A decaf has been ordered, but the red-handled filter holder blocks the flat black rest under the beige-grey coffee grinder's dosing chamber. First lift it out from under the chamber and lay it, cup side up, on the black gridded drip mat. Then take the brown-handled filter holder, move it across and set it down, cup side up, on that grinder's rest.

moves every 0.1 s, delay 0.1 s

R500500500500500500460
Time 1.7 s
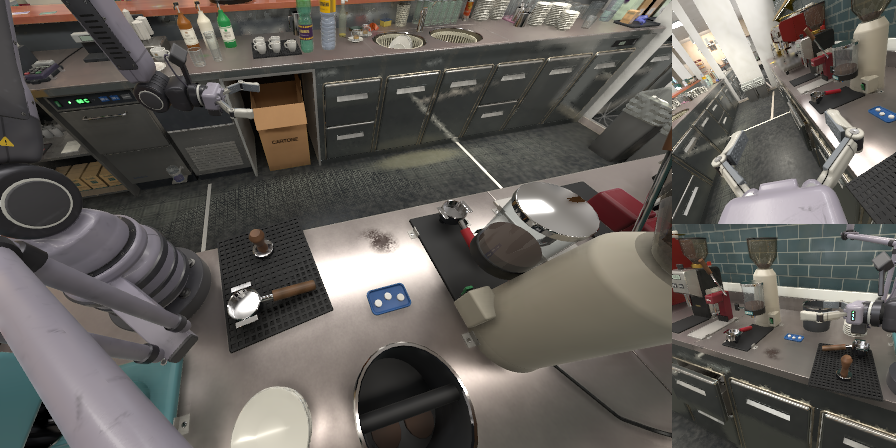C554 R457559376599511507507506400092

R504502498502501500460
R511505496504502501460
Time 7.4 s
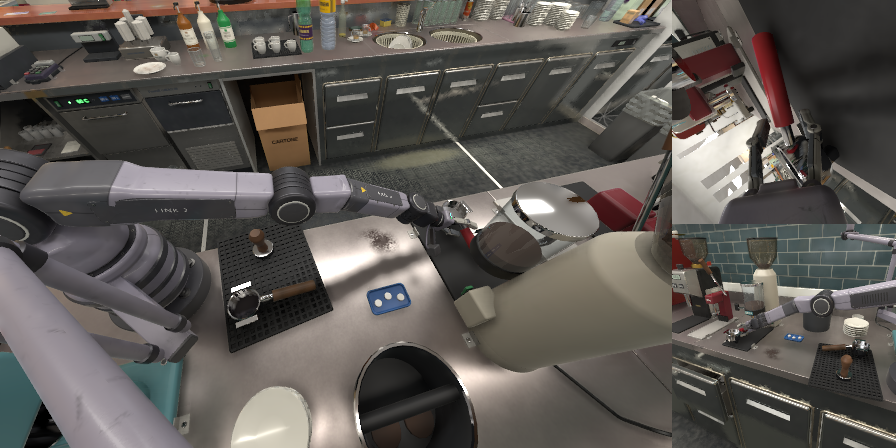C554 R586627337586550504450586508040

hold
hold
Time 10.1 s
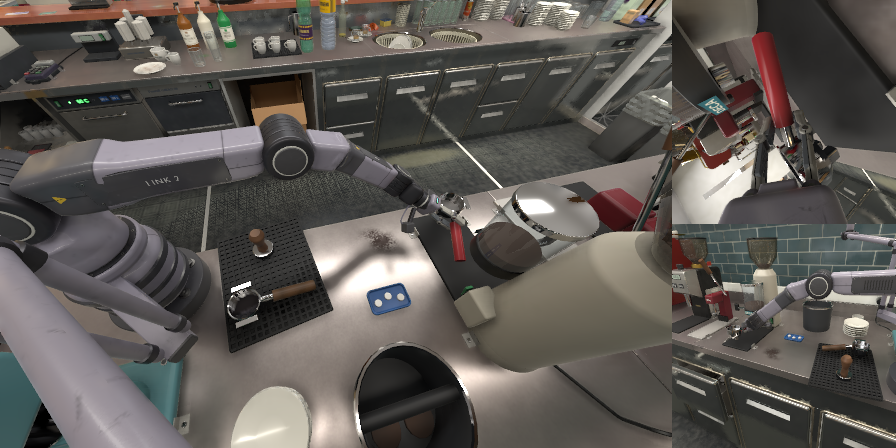C554 R574619337581550470456586527024

R457496493500518500500
R453497492501519500500
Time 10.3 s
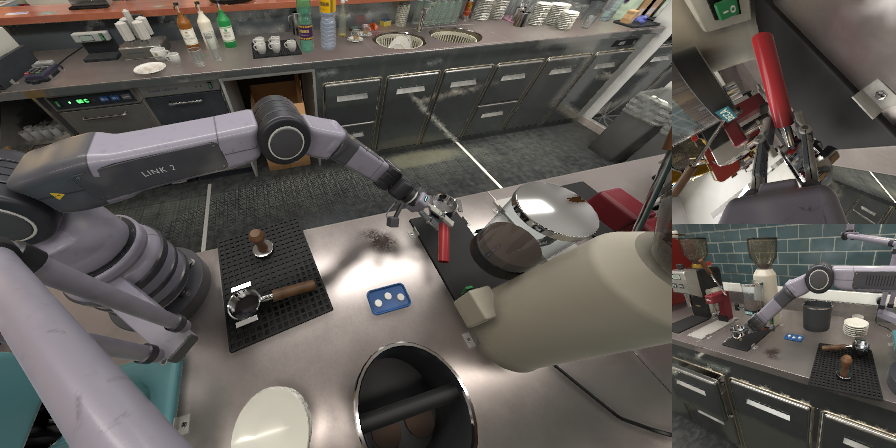C554 R566618336576550460460586532024

R450497491501519500500
R448496490500518500500
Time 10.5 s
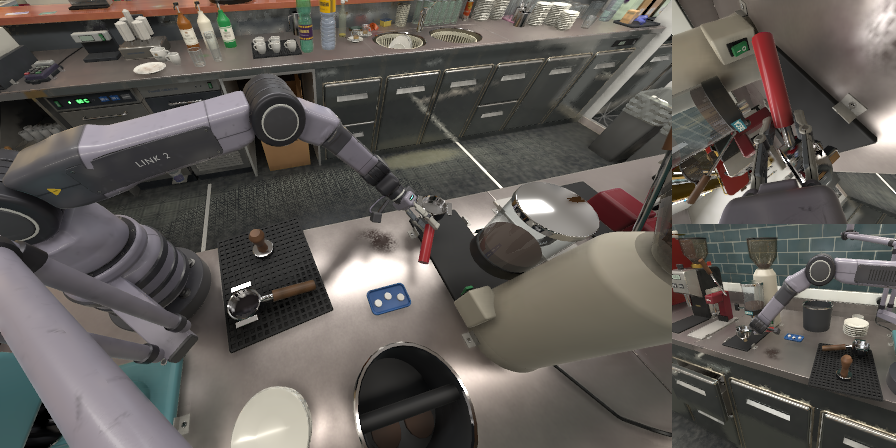C554 R556617334570550450465586538024

R449497490500518500500
R449497490500517500500
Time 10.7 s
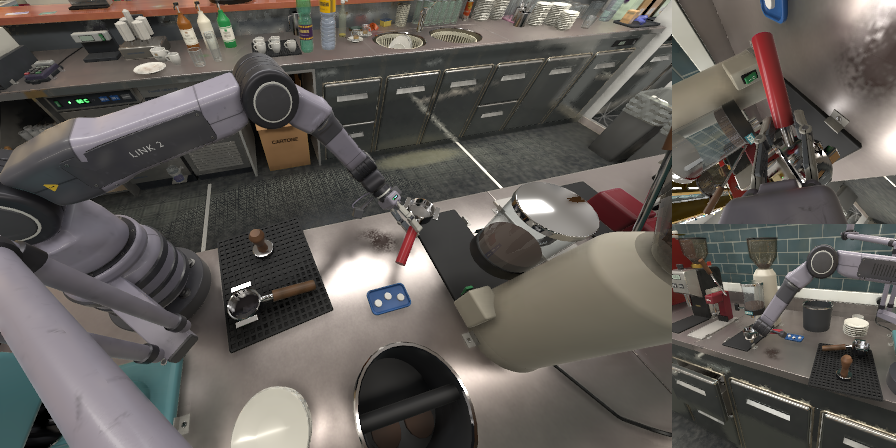C554 R544617332563550441471586542024

R448497490500517500500
R447498490500517500500
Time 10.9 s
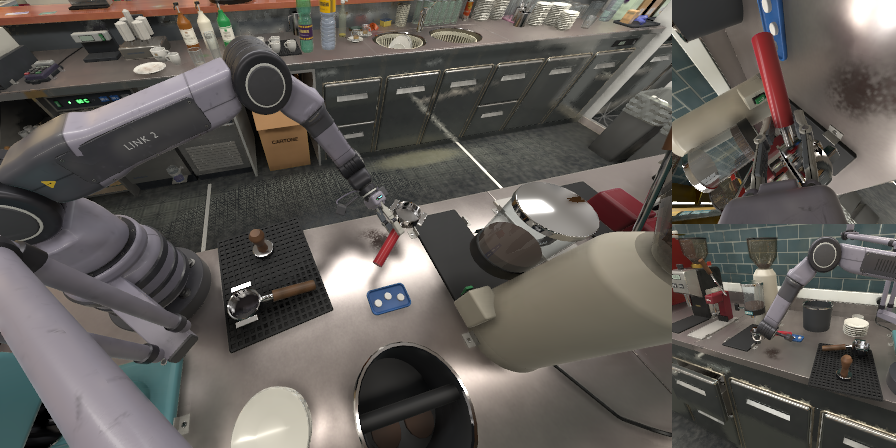C554 R536616331557550435475586545024

R447498489500517500500
R448498489500516500500
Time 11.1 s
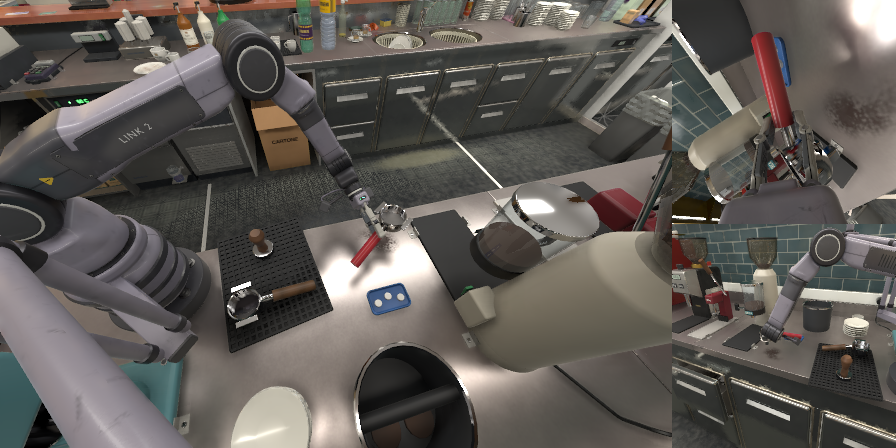C554 R522615328546550427482586548024

R448498489500516501500
R447498488500517501500
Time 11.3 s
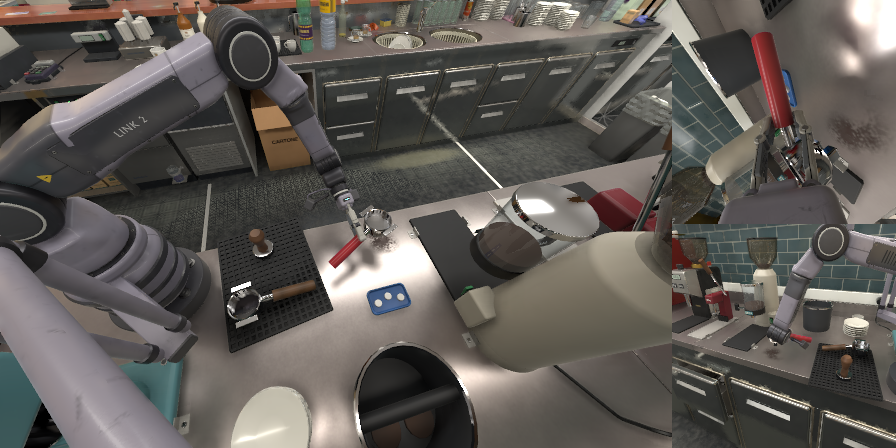C554 R510615325537550422488586549024

R447499489500517500500
R447500489500516500500
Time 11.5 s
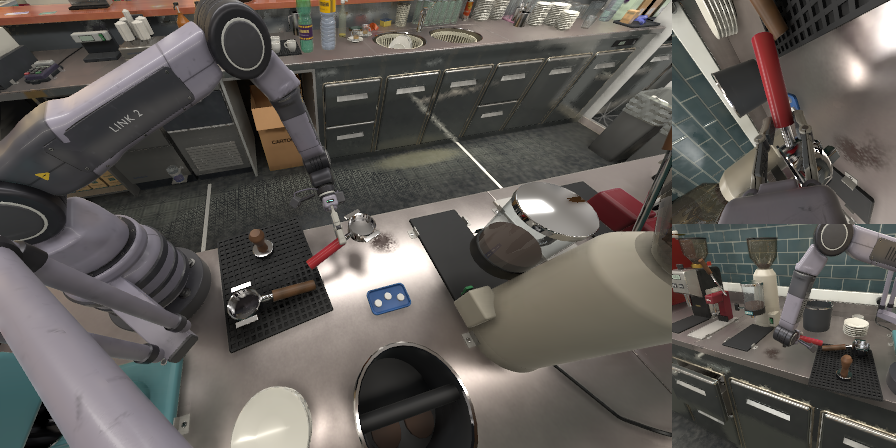C554 R499614323527550418494586551024

R448501488500516500500
R448503487500516500500
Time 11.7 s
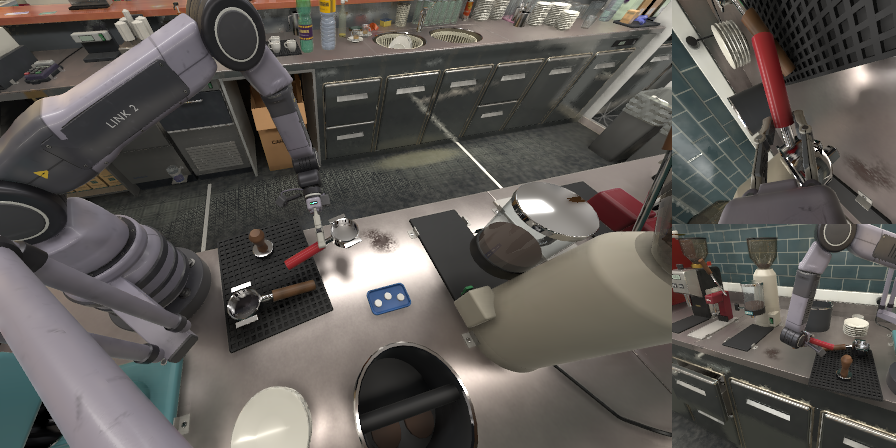C554 R488614320517550415500586551024

R450505488500516500500
R458510490500513500500
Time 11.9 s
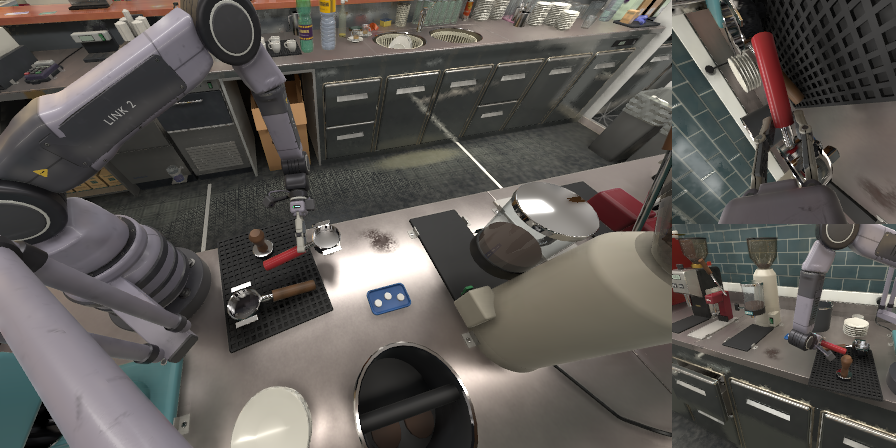C554 R476615317507550414506586550024

R467516491500510500500
R481517494500507500500
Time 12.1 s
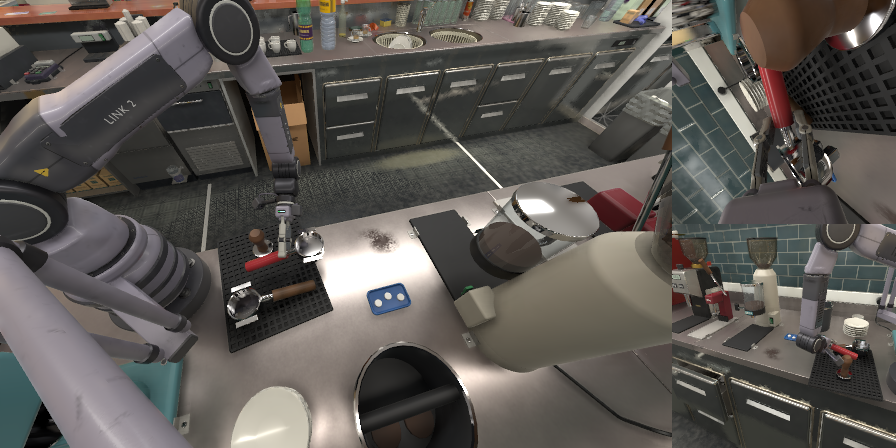C554 R467617315498550414512586550024

R491516498500504500500
R497514500500502500500
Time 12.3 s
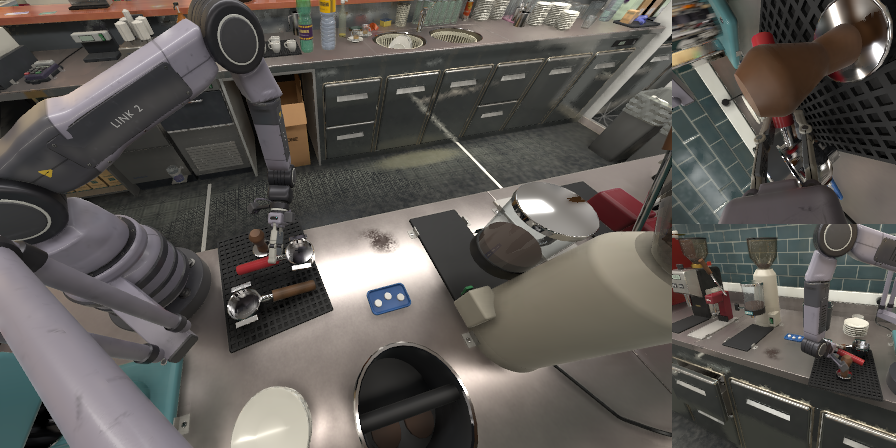C554 R462621314493550414514586549024

R499511500
R500505500
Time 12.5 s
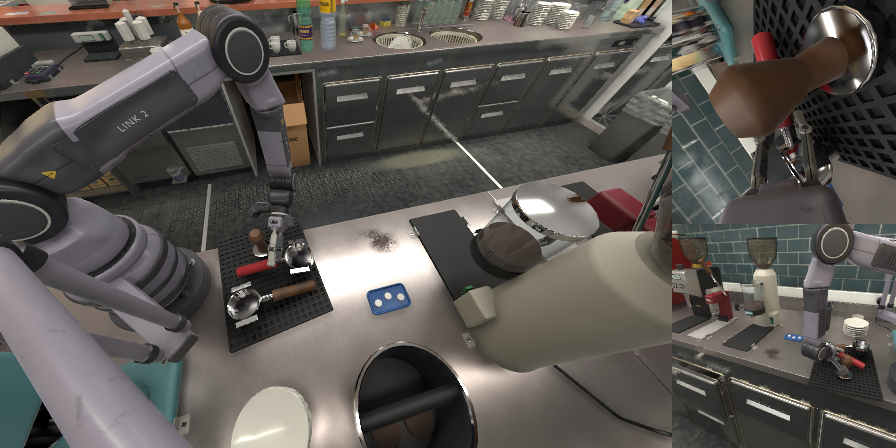C554 R461624314492550414515586549024

hold
hold
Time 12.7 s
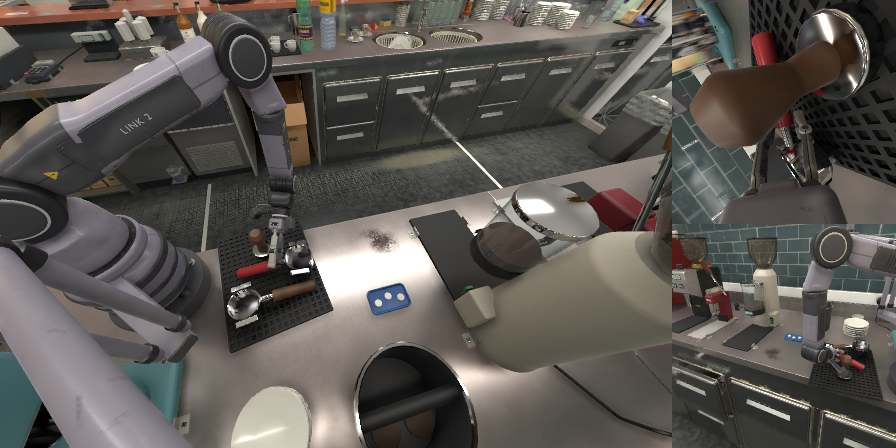C554 R462625314492549413515586548024

R500501500501500500516
R500500500
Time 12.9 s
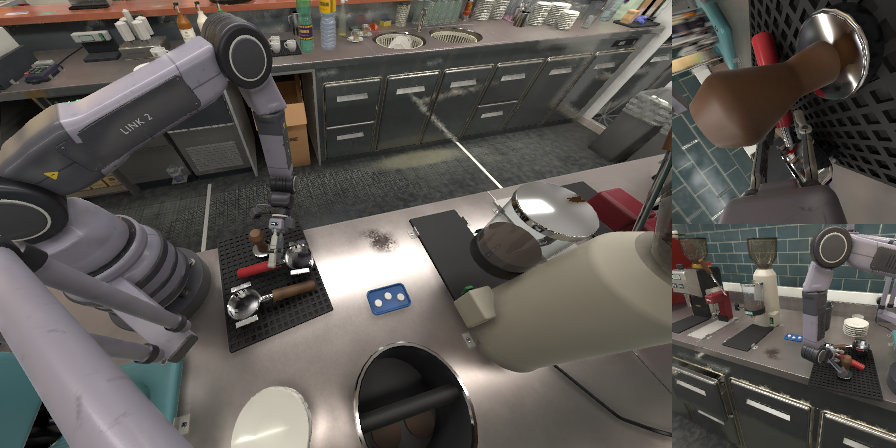C554 R461625314492549413515586548024

hold
hold
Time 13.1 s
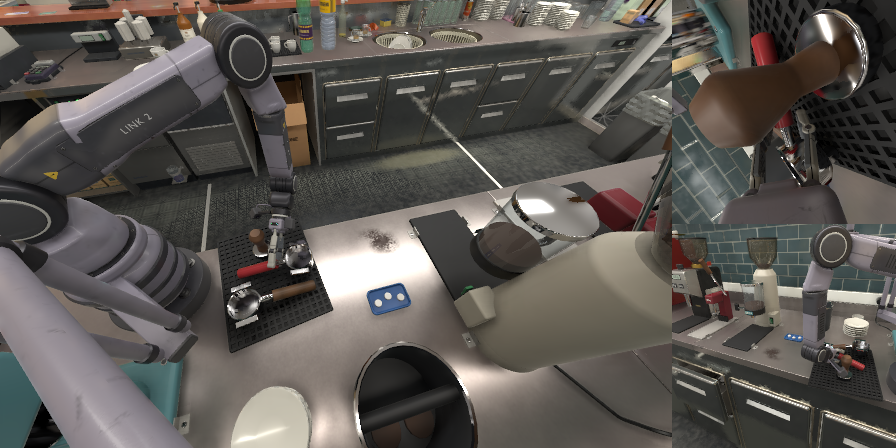C554 R461625314492550414515586549034

hold
hold
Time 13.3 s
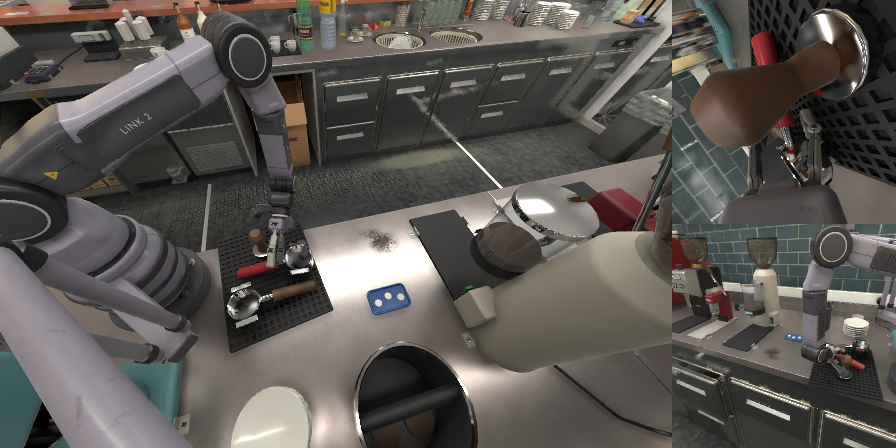C554 R461625314492550414515586549040

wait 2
R501497505
R501494510
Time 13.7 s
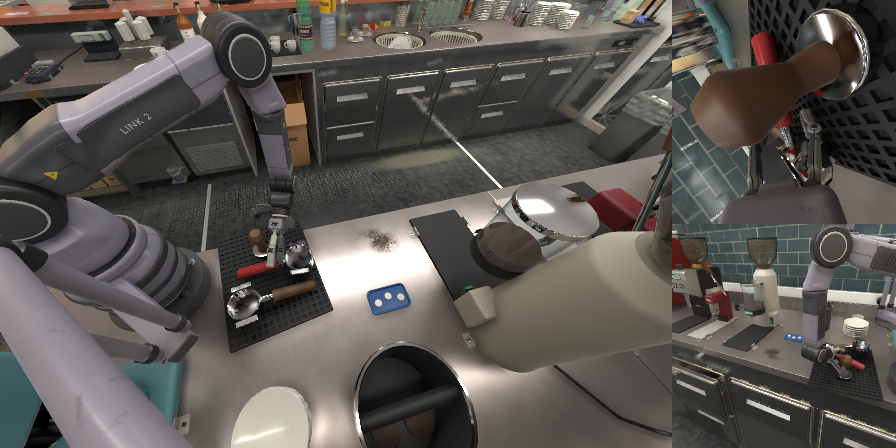C554 R461625314492550414515586549040

R501491515501499501500
R501488518501497502500
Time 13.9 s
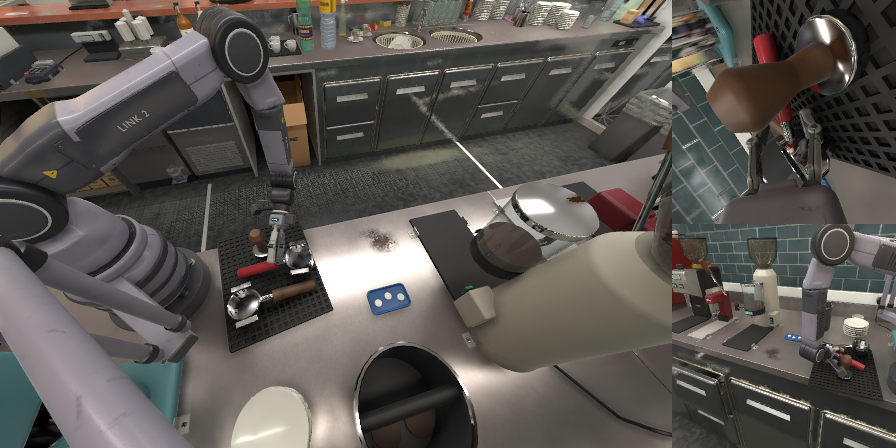C554 R462624317492550414515586549040

R502485513503495503500
R501484505504494504500
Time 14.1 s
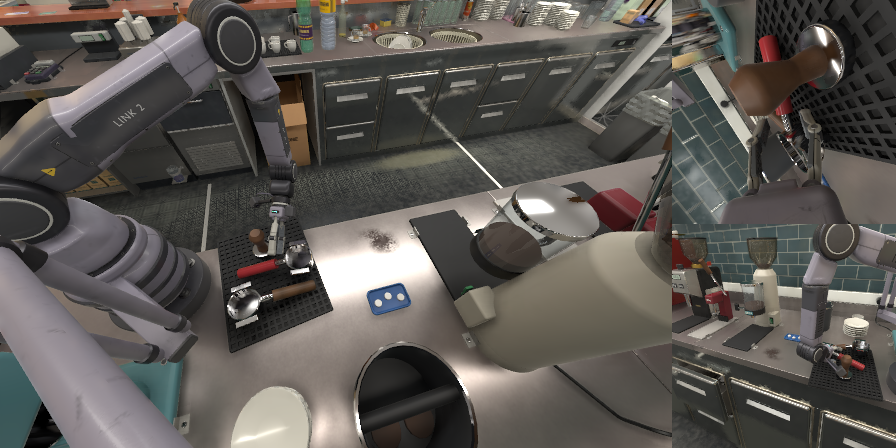C554 R462621320493551414513586550040

R501482497506491506500
R501482491507489507500
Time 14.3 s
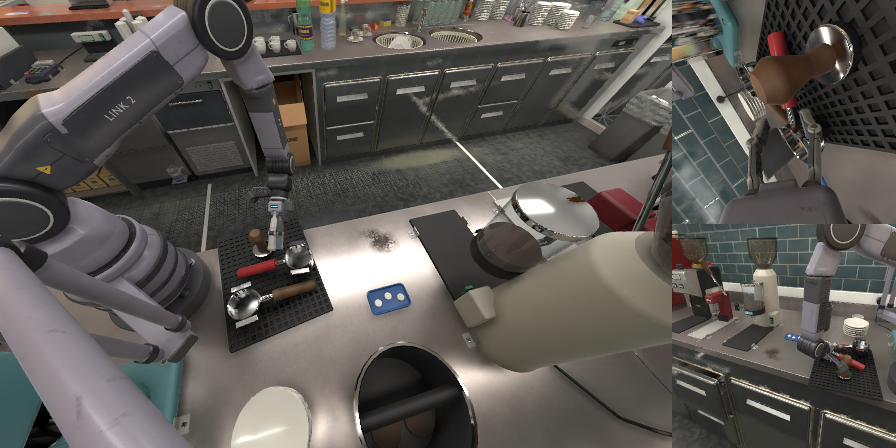C554 R462617321496554416506584554040

R501485487507488508500
R501487484507488508500
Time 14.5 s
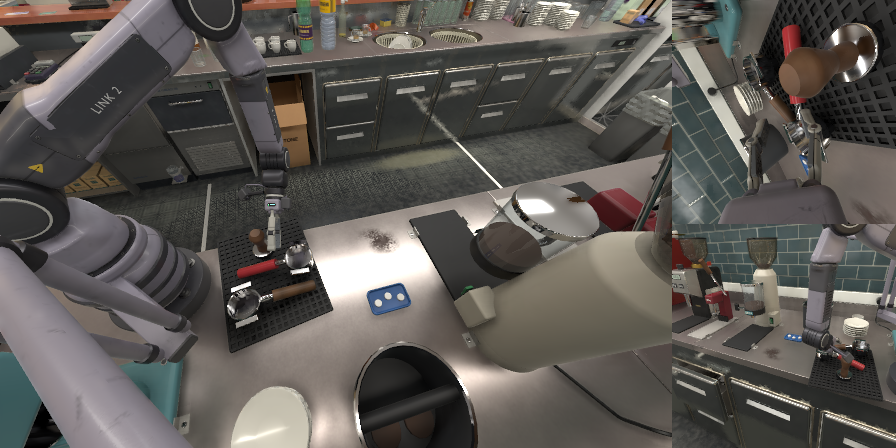C554 R462613318500559419496581559040

R501491482508488508500
R501495482507488508500
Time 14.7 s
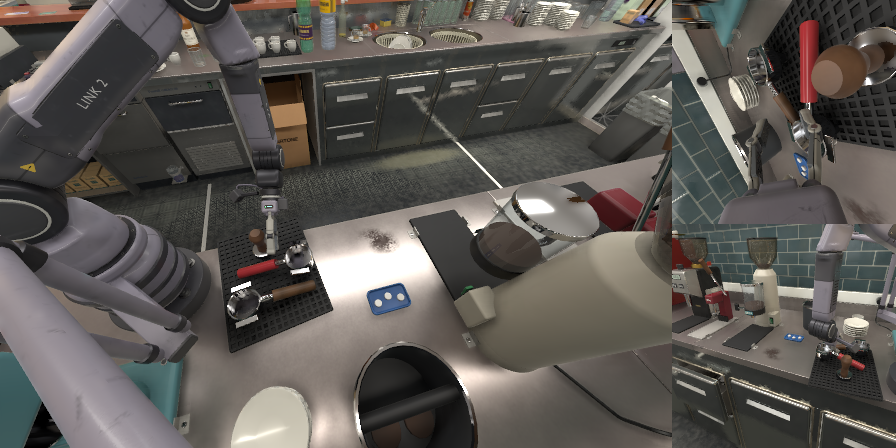C554 R463611315503564423485576563040

R501499482506489508500
R501502483506491507500
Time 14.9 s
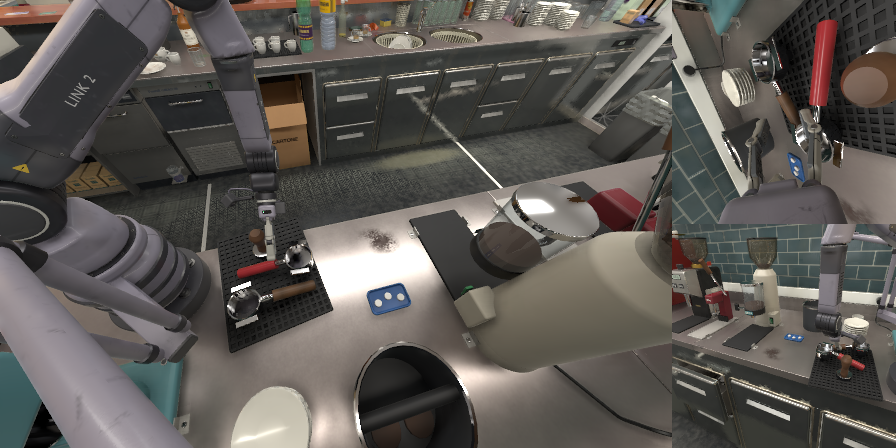C554 R463610312506567426477573565040

R501504486505493505500
R501504490503495503500
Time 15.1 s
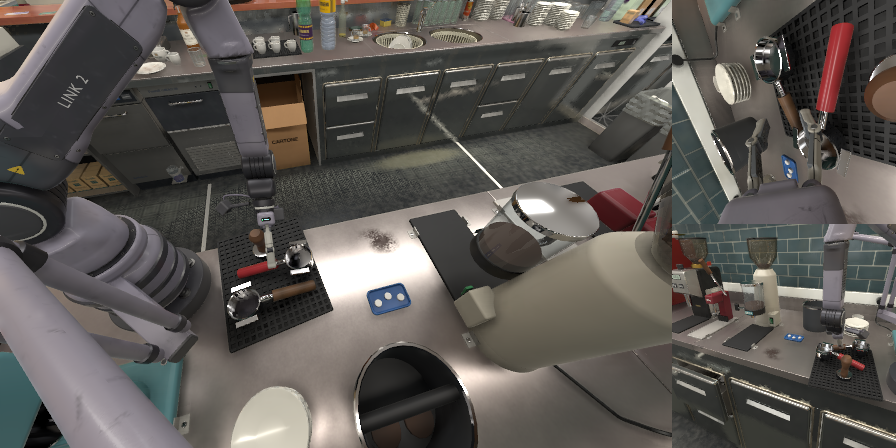C554 R463611307507572431467567566040

R501503495501498502500
R500501499
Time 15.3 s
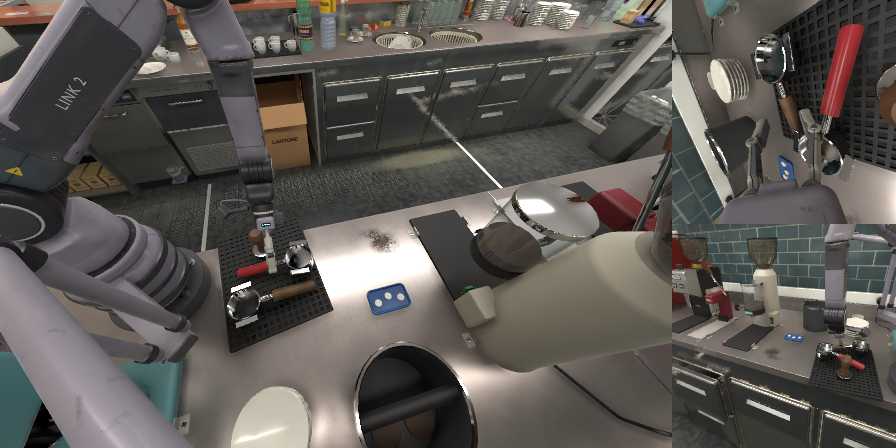C554 R463611305507573432463565566040

hold
hold
hold
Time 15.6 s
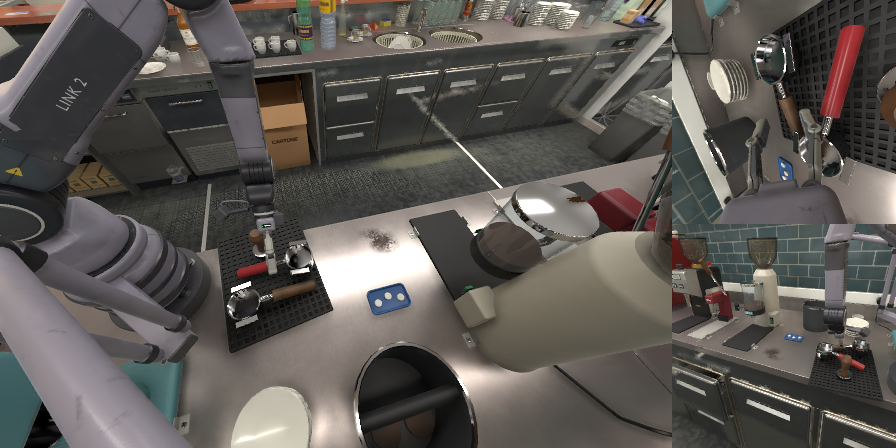C554 R463612305507573432463565566040

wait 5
R499502497501498501500
R499506494502496502500
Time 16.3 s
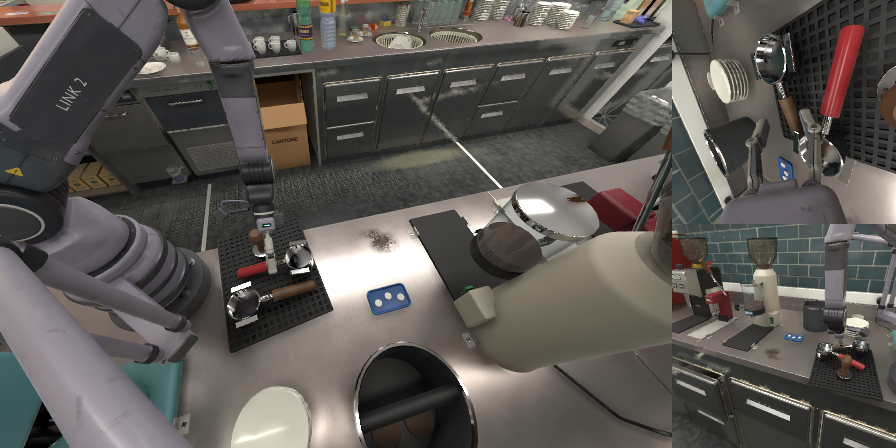C554 R463612305507573432463565566040

R499512490503496502500
R499517485503496503500
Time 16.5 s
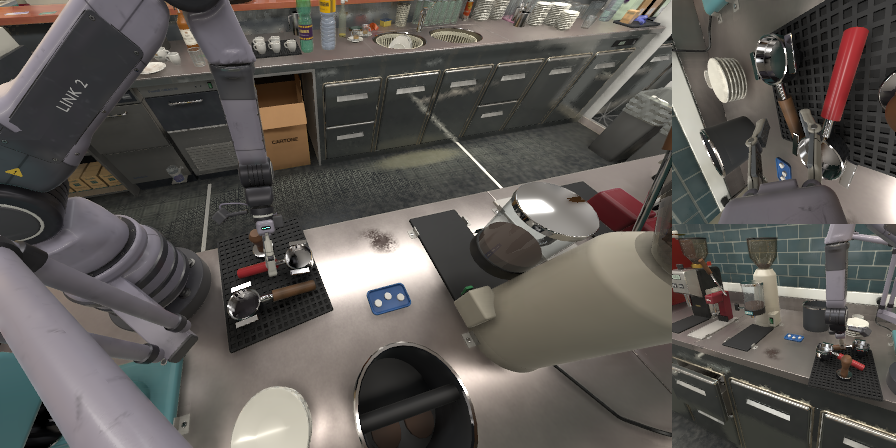C554 R463613304508574434460563566040

R500520483502497502500
R501520483500498501500
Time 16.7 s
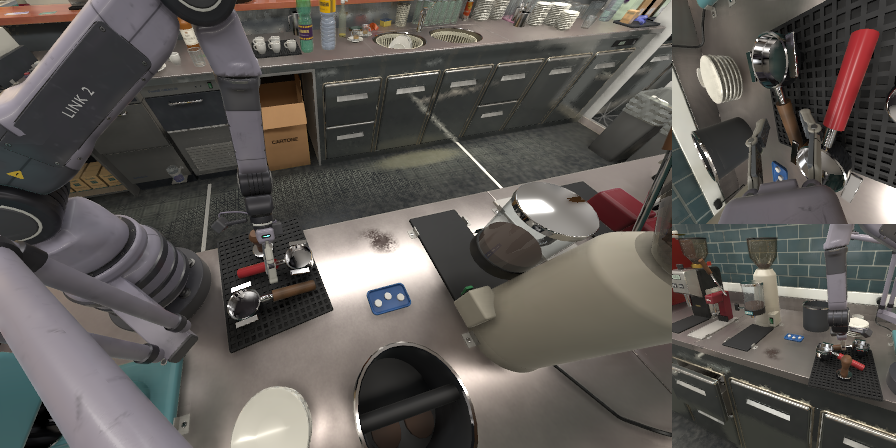C554 R463617301508576436457561567040

R501517486
R501512489
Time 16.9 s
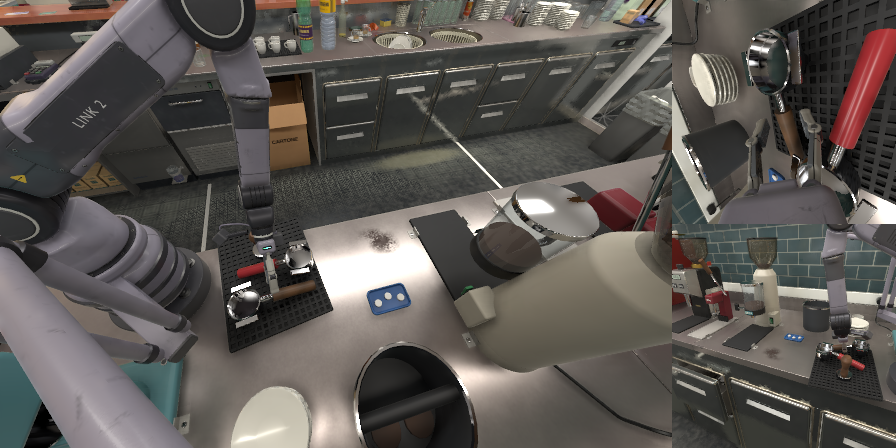C554 R463621297509577436455560566040

R502509492
R501508493
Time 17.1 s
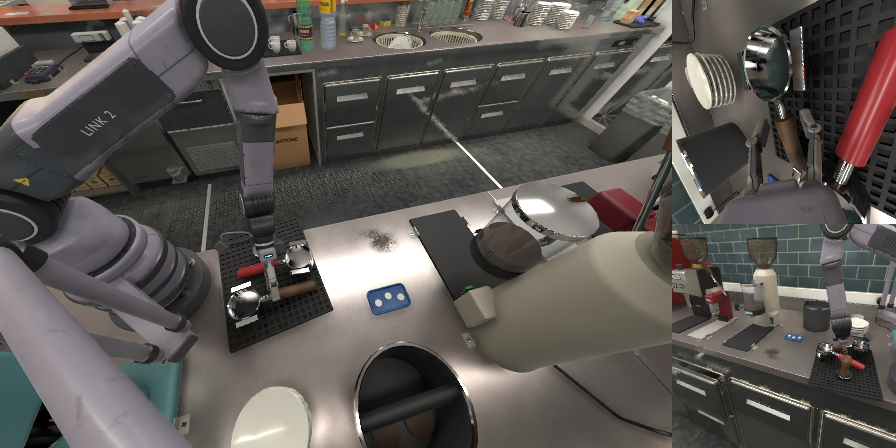C554 R463623295509576436455560566040

R501505496
hold
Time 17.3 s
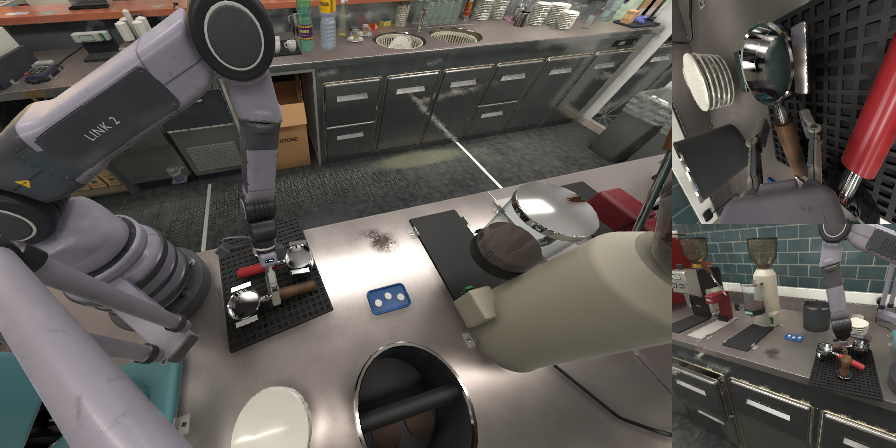C554 R463626293509576436455560566040

R500500500
hold
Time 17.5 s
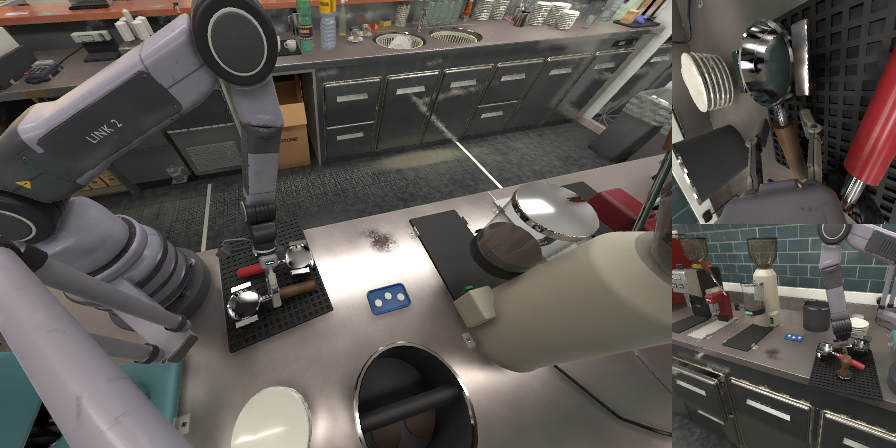C554 R464626293509576436455560566040

R500500500500500500460
hold
hold
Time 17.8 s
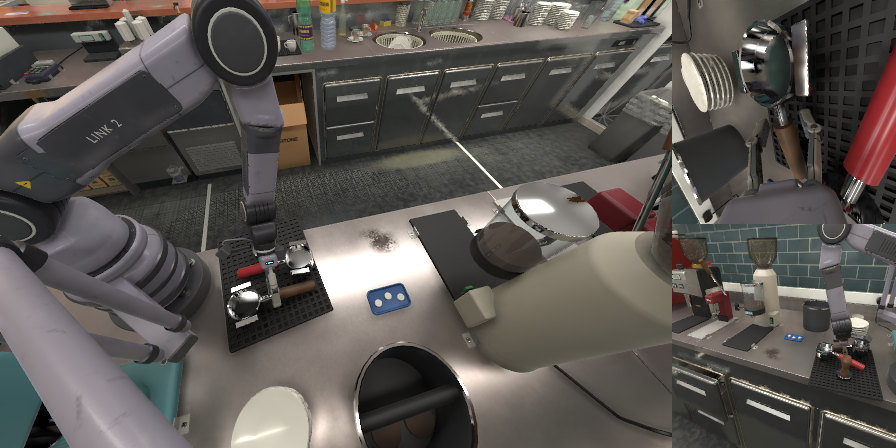C554 R463626293509576436455560566040

hold
hold
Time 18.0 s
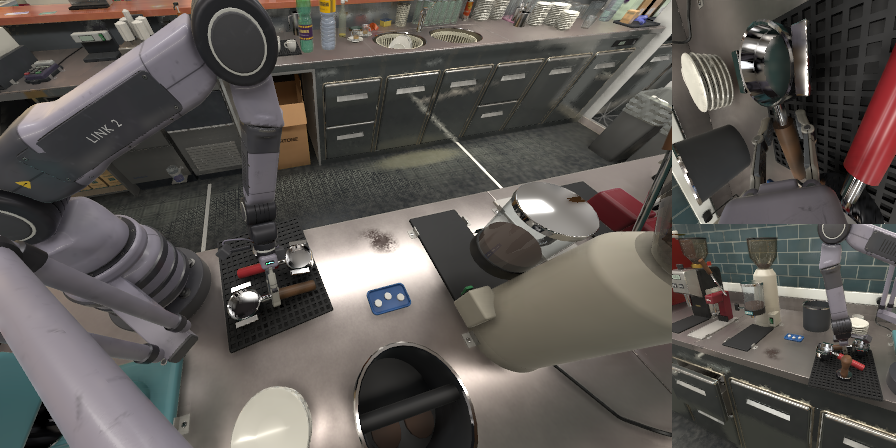C554 R464626293509576436455560566024

hold
R500499500
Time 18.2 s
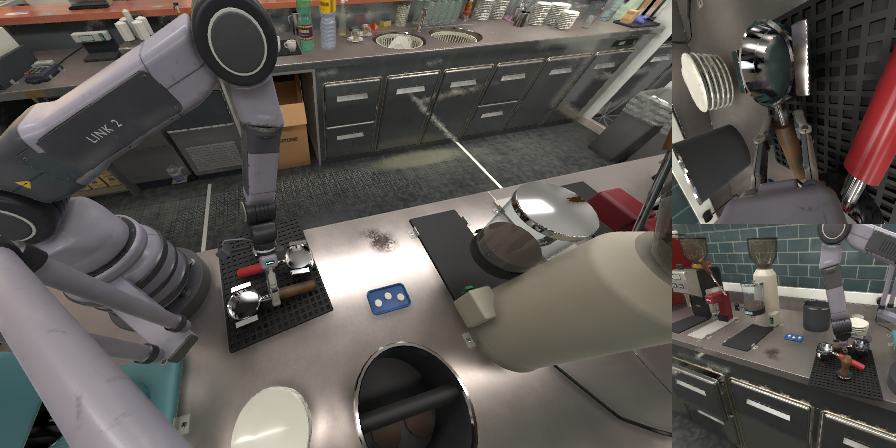C554 R464626293509576436455560566024

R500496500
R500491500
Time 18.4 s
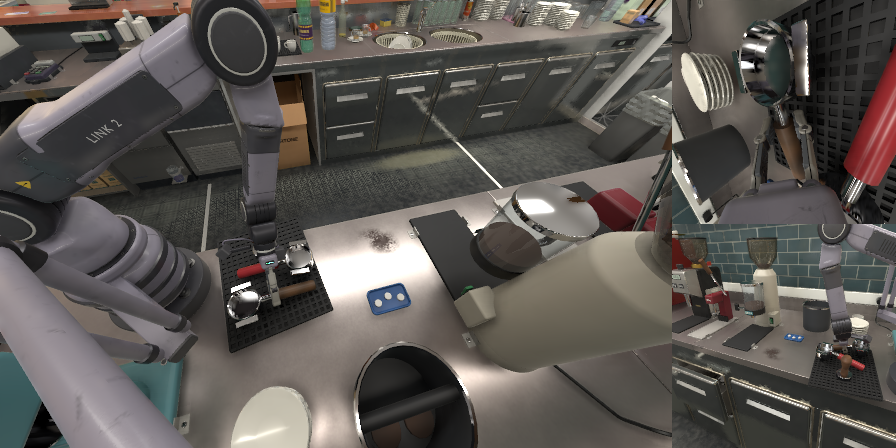C554 R464626293509576436455560566024

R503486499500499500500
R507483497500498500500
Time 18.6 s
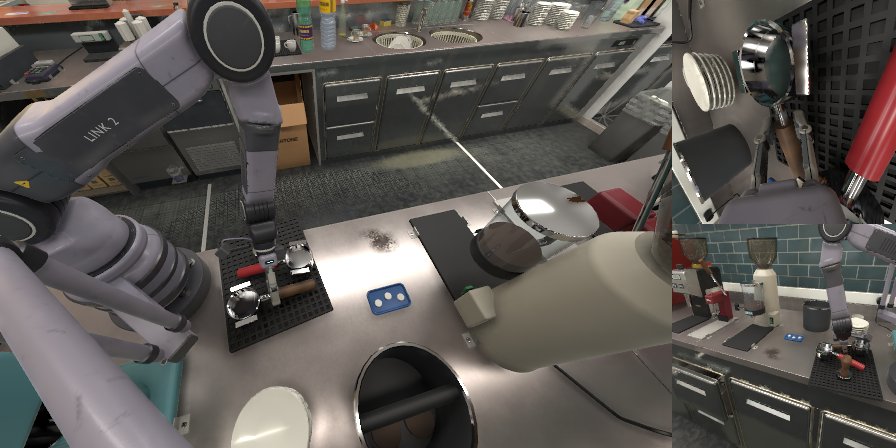C554 R464625293509577436455560566024

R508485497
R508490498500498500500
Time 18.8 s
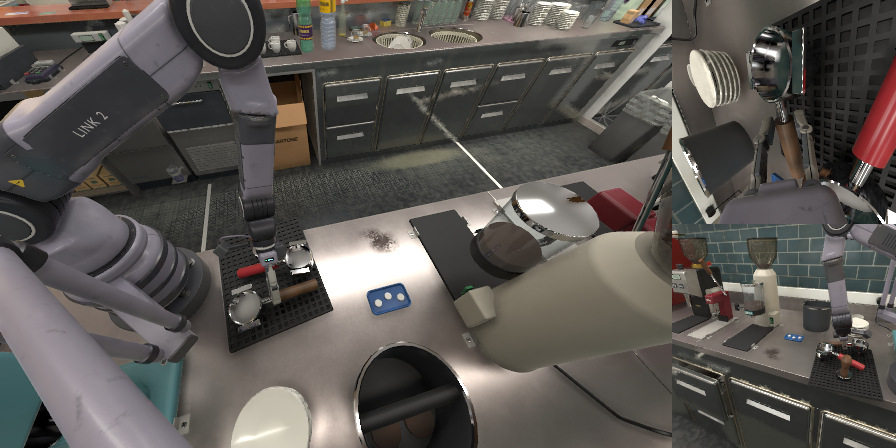C554 R465621292510577437454560566026

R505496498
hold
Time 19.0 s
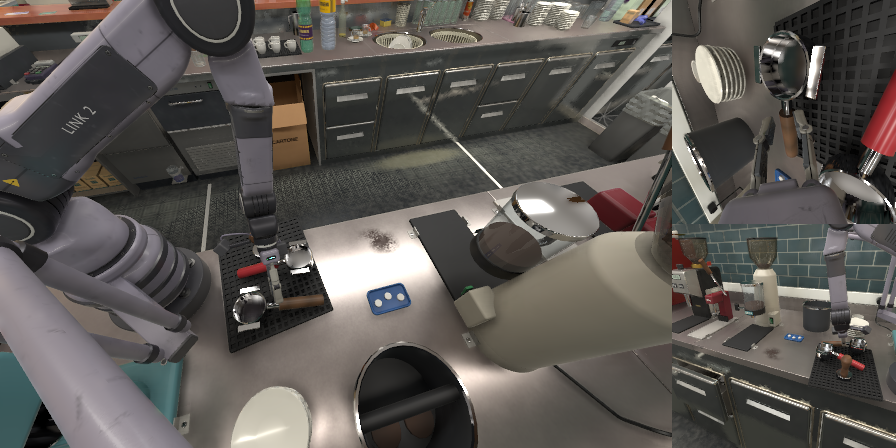C554 R467619292511577437453560565025

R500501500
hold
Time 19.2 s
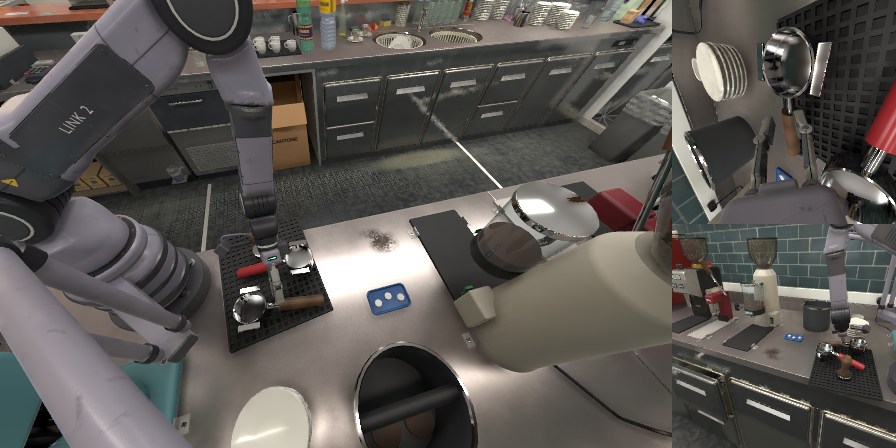C554 R467619291511577437453560565025

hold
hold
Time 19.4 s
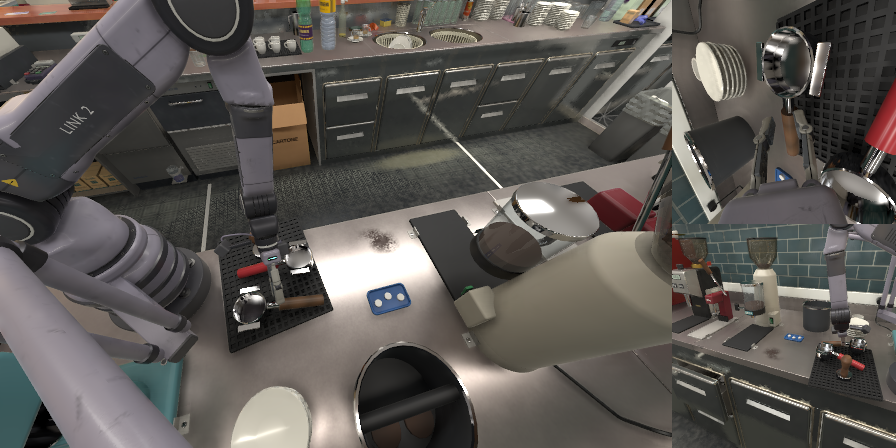C554 R467619291511577437453560565025

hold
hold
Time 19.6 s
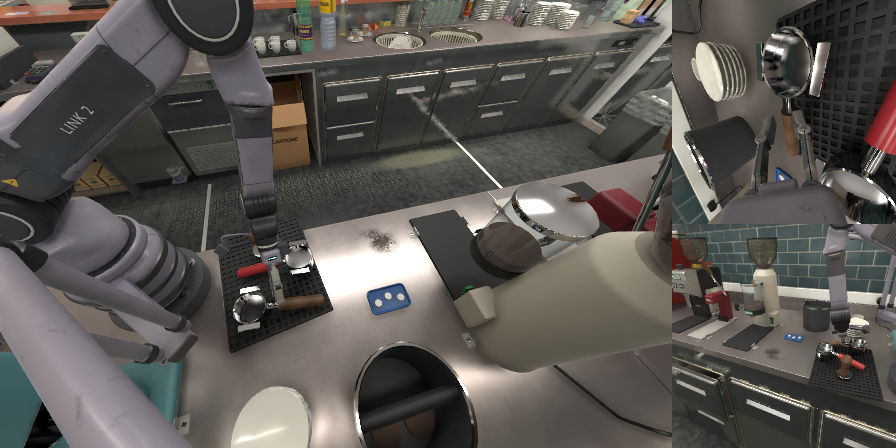C554 R467619291511577437453560565019

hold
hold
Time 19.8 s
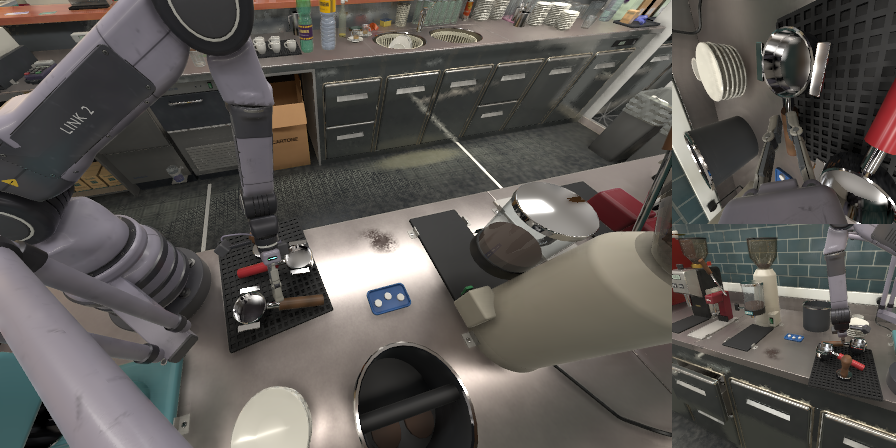C554 R467619291511577437453560565003

R500500500500500500540
hold
